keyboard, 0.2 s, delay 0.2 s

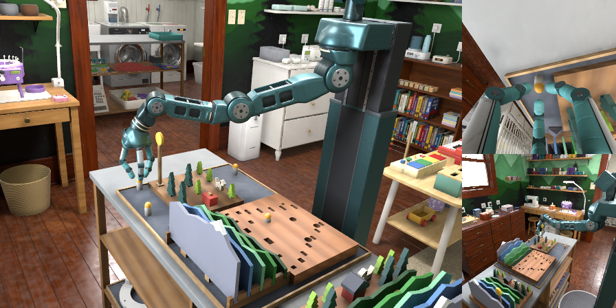R -264 582 1168, 7 98 -19, 98 -10 -14, 29, tips 0 -23 152, 19 11 153, -20 11 153. Base. Camera 645, 3 39 92, 100 -6 0

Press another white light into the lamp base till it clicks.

> f5
